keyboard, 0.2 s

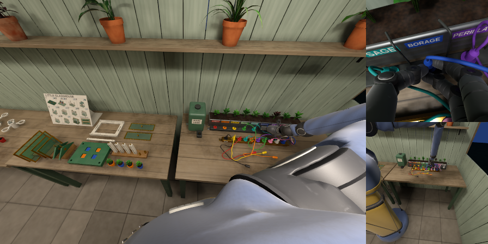R 706 840 649, 6 78 62, 94 16 -30, 0, tips 0 -8 174, 15 17 179, -15 -1 173. Base. Camera 1735, 0 75 66, 100 0 0

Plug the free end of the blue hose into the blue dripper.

> r3 z10 thumb 0 -32 13 index 0 27 9 middle 0 27 9
